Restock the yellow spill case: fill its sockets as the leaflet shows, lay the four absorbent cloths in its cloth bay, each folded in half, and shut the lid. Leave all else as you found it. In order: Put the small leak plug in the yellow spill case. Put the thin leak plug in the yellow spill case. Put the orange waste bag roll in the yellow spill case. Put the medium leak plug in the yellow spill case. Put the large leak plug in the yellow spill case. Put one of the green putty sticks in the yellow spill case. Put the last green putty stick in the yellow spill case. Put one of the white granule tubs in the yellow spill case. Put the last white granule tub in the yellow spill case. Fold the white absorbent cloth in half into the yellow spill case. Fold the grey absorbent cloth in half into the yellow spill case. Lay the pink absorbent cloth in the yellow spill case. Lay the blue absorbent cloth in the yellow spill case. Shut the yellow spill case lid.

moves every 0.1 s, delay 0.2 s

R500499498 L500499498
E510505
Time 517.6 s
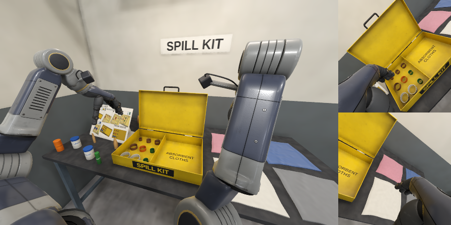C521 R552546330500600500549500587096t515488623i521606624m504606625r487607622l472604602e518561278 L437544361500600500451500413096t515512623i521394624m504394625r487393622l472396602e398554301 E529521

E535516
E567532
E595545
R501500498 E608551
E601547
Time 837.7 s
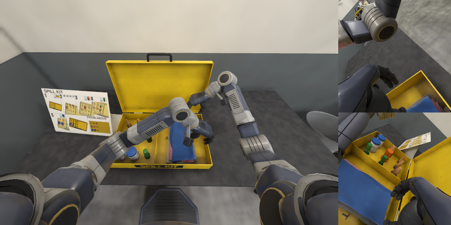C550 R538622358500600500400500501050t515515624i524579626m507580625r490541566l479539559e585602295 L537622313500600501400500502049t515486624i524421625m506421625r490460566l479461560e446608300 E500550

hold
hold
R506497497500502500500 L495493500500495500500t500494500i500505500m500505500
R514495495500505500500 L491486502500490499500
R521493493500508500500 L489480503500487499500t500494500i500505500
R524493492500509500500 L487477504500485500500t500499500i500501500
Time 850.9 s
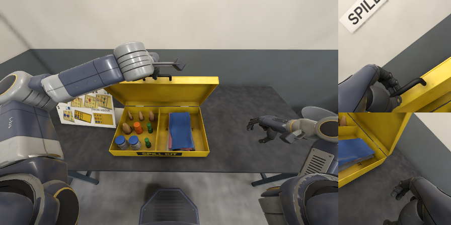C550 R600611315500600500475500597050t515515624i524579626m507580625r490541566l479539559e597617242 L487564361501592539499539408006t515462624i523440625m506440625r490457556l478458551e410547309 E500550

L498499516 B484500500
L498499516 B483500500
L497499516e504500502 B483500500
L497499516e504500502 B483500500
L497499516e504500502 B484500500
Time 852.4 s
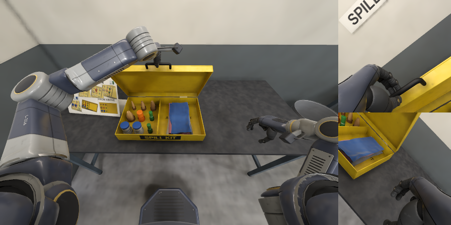C550 R600612315500600500475500597050t515515624i524579626m507580625r490541566l479539559e597618242 L487564387501592539498539408006t515462624i523440625m506440625r490457556l478458551e416549313 E500550

L498499509 B490500500
L497499508 B492500500
L497499507e503497501 B493500500
L498499506 B494500500
L498499505 B495500500
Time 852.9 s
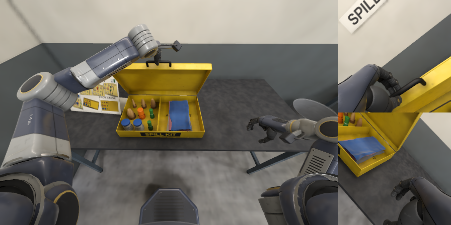C550 R600612315500600500475500597050t515515624i524579626m507580625r490541566l479539559e597618243 L487564392501592539499539408006t515462624i523440625m506440625r490457556l478458551e417550314 E500550

L497499503 B496500500
L497499501 B497500500
hold
L498499500
hold
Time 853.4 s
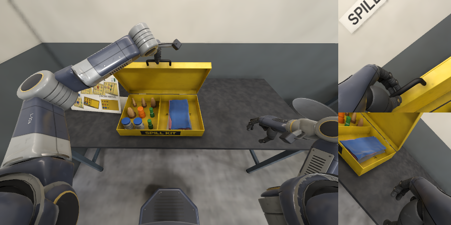C550 R600611315500600500475500597050t515515624i524579626m507580625r490541566l479539559e597617242 L487564394501592539499539408006t515462624i523440625m506440625r490457556l478458551e418549314 E500550

hold
hold
L498502493501500500500
L498504487
L498508481502500500500
L498510476503500500500
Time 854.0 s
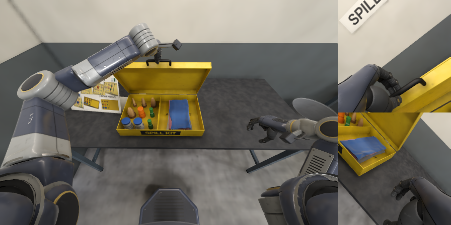C550 R600611315500600500475500597050t515515624i524579626m507580625r490541566l479539559e597617242 L487565392501592540498540408006t515462624i523440625m506440625r490457556l478458551e417550313 E500550

L498512474503500500500e489507495
L498513475503500500500e490506495
L498513476503500500500e490507495
L498514476503500500500e493508496
L498514477503500500500
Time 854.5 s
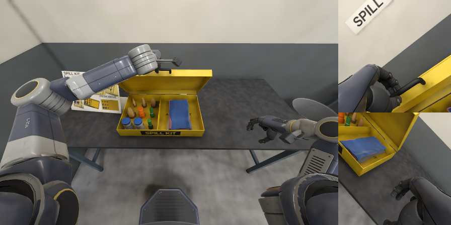C550 R600612315500600500475500597050t515515624i524579626m507580625r490541566l479539559e597618242 L487571380501589546499546411006t515462624i523440625m506440625r490457556l478458551e411554310 E500550

L498515477503500500500
L498516477503500500500t499478490m500506498
L498517478503500500500
L498517479503500500500e497509497
L498518479503500500500e497507497
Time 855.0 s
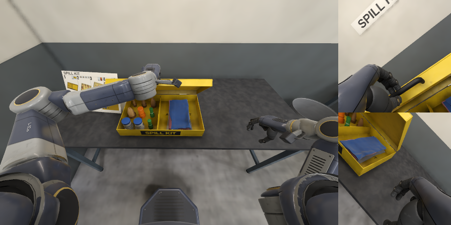C550 R600611315500600500475500597050t515515624i524579626m507580625r490541566l479539559e597617242 L487580368501586552499552414006t515461624i523440625m506440625r490457556l478458551e408561308 E500550

L498519479503500500500
L498519480503500500500
L498519481503499500500
L498519482503499500500e501510500
L498520482503500500500
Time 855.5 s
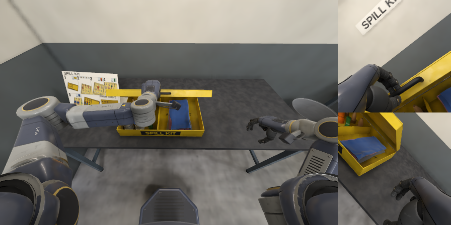C550 R600612315500600500475500597050t515515624i524579626m507580625r490541566l479539559e597618242 L487591359501582557499557418006t514461624i523440625m506440625r490457556l478458551e407566307 E500550

L498520482503500501500
L498521483503500500500
L498522484503500500500
L498522484503500500500e503511499
L498523485503500500500e504510499
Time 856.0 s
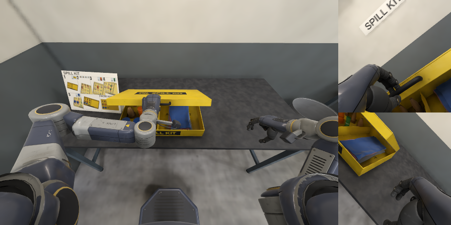C550 R600611315500600500475500597050t515515624i524579626m507580625r490541566l479539559e597617242 L487603350501578562499562422005t514459623i523440625m506440625r490457556l478458551e408575306 E500550

L498523486503500500500e505512498
L498523486503500500500t500482492m500507497e506514498
L498524487503500501500e506514498
L498524488504500501500e507514498
L498525489504500500500
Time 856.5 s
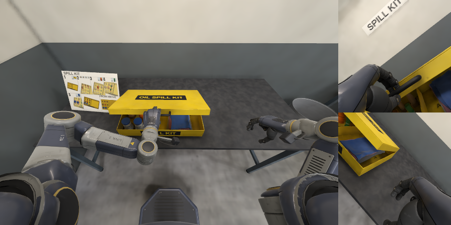C550 R600611315500600500475500597050t515515624i524579626m507580625r490541566l479539559e597617242 L486617343501574567500567426003t514458623i523440625m506440625r490457556l478458551e411582305 E500550

L499525490503500500500e503520492
L499525491503500500500e500524487
L498524491503500500500e499525484
L498519493e499519486
L499512495501500500500i499510497m499508497e499513490
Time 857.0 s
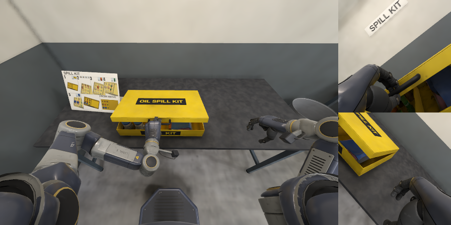C550 R600611315500600500475500597050t515515624i524579626m507580625r490541566l479539559e597618242 L487629339501569572500572431002t514457623i523440625m506440625r490457556l478458551e413591301 E500550

L499506496e499506495
Le499502498
L499499498500500501500
hold
hold
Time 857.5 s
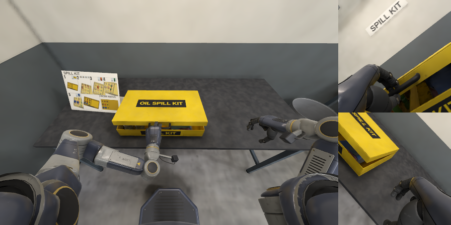C550 R600611315500600500475500597050t515515624i524579626m507580625r490541566l479539559e597617242 L487636338501568574500574432001t514457622i524440625m506441625r490457556l478458551e413598297 E500550

hold
L499501497
L499503497501500500500
L499504497
L499504497
L499505497
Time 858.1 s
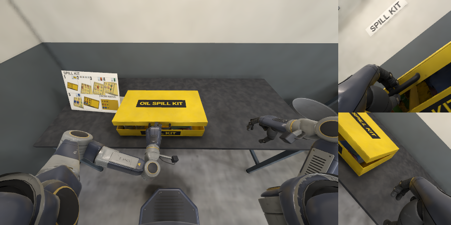C550 R600611315500600500475500597050t515515624i524579626m507580625r490541566l479539559e597617242 L487637338501567574499574433001t514457622i524440625m506441625r490457556l478458551e413598296 E500550

L499505497501500500500
L499504497
L498504497
L499505497501500501500t501484493m500507496e499505495
L499505497e498507493
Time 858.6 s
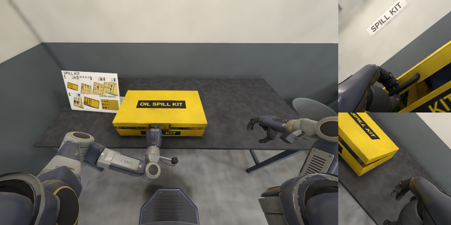C550 R600611315500600500475500597050t515515624i524579626m507580625r490541566l479539559e597617242 L487640337501566575500575434001t514457622i524441625m506441625r490457556l478458551e414600296 E500550

L498505497e498506493
L499505497e498505493
L499504498501500500500
L499505498
L499505497
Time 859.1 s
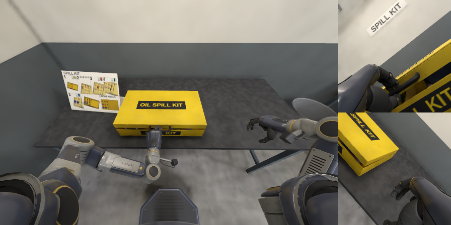C550 R600612315500600500475500597050t515515624i524579626m507580625r490541566l479539559e597618242 L487643337501565576499576435001t515457622i524441625m506441625r490457556l478458551e413604292 E500550

L499504498
L499504498
L499503498501500501500
L499503498
L499504498
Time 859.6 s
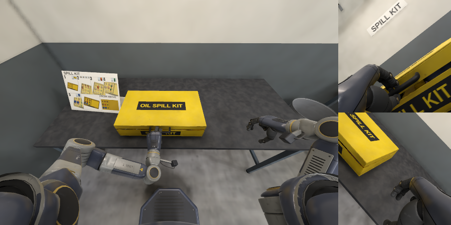C550 R600612315500600500475500597050t515515624i524579626m507580625r490541566l479539559e597618242 L487646337501565576500576435001t515457622i524441625m506441625r490457556l478458551e414605292 E500550

L499504498
L499503498
L499502498
hold
hold
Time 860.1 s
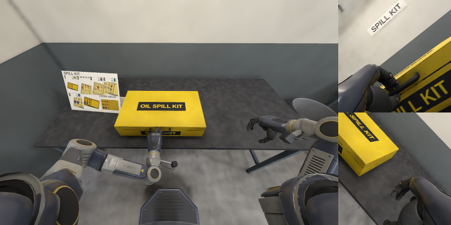C550 R600612315500600500475500597050t515515624i524579626m507580625r490541566l479539559e597618242 L487648337501564577499577436001t515457622i524441625m506441625r490457556l478458551e415606291 E500550

hold
L499500498
L499501498
L499501498t501485494i498510497m500508497
L499502498
hold
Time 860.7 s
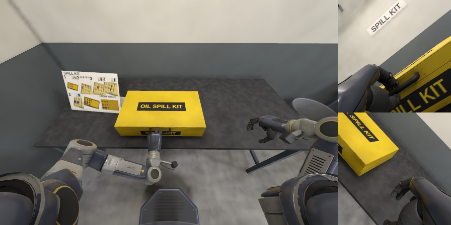C550 R600612315500600500475500597050t515515624i524579626m507580625r490541566l479539559e597618242 L487649337501564577499577436000t515456622i524441625m506441625r490457556l478458551e415606291 E500550

L499502499
L499502499i498512496m499508496
hold
hold
L499499498t501493497i498507497m500505498
L499498498t500499500i500501500m500501500
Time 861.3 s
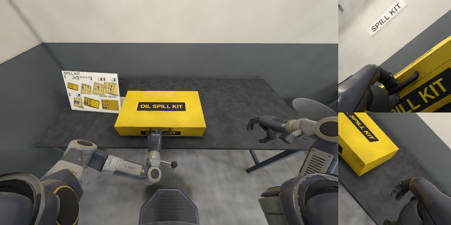C550 R600612315500600500475500597050t515515624i524579626m507580625r490541566l479539559e597618242 L486650337501564577499577436000t515454622i524441625m506443624r490457556l478458551e415606291 E500550

L499498498t500501500i500498500m500499500
Lt500502500i500497500m500497500
L499499498500500500500t500503500i500496500m500496500
L499499499t500508500i500494500m500494500r500501501l500501501
Lt500515501i500492500m500491500r500503503l500500503
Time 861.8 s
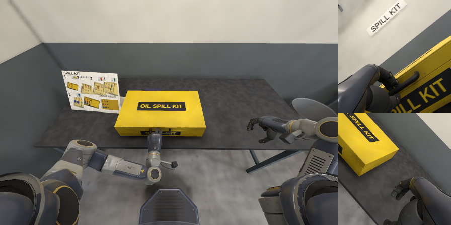C550 R600612315500600500475500597050t515515624i524579626m507580625r490541566l479539559e597618242 L487649337501564577499577436005t515458622i524437625m506439625r490457556l478458551e415606291 E500550

L499499499i499496500m500492500r500502506l501502505
L499494493m500497500l500501503
L499489487t500507501i500499500m500498500r500500503l501502505
L499483481498500500500t500513501i500490500m500491500r500500502
L499479477496500500500t500520501i500482500m500482500r500500502l501501503e492501494
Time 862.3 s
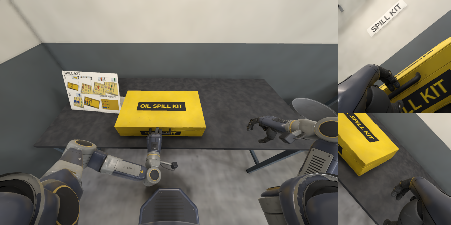C550 R600612316500600500475500597050t515515624i524579626m507580625r490541566l479539559e597618242 L486647334501564577499577436027t515473624i524431626m506431625r490460562l478460556e414606291 E500550

L499476477494500500500t500519500i500482500m500482500r500500502l500500502e490504488
L499475479493500500500r500500502e492502491
L499475479492500500500r500500502
L499475479491500501500i500498500r500500502
L499475480491500500500
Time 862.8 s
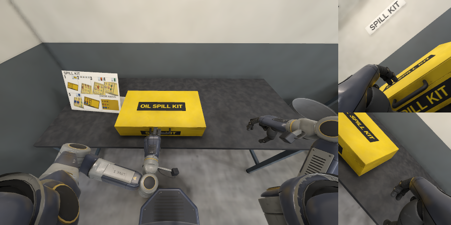C550 R600611316500600500475500597050t515515624i524579626m507580625r490541566l479539559e598617243 L486634322501573568499568427068t515495624i524412626m506411625r490460565l478461560e410606288 E500550

L499476480491500500500
L499482484493500500500
L500488489496500500500e504509491
L500494495
L499498498
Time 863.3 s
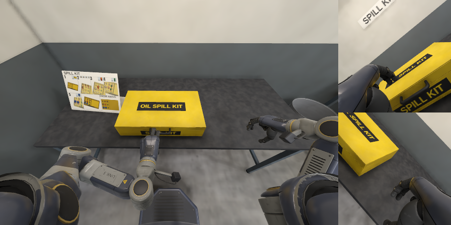C550 R600611316500600500475500597050t515515624i524579626m507580625r490541566l479539559e597617243 L486623313501582557499557418069t515495624i524411626m506411625r490460566l478461560e412609285 E500550

L499500499500500500500
hold
hold
hold
hold
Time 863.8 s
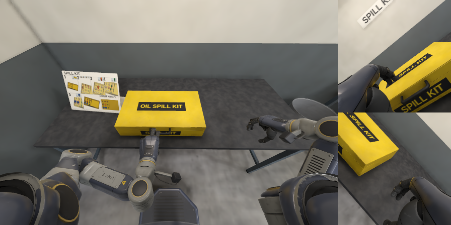C550 R600611316500600500475500597050t515515624i524579626m507580625r490541566l479539559e597617243 L486623312501582557499557418069t515495624i524411626m506411625r490460566l478461560e412610284 E500550

hold
hold
hold
hold
hold
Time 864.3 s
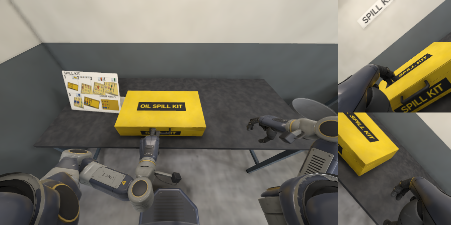C550 R600611316500600500475500597050t515515624i524579626m507580625r490541566l479539559e597617243 L486623312501582557499557418069t515495624i524411626m506411625r490460566l478461560e412610284 E500550

done
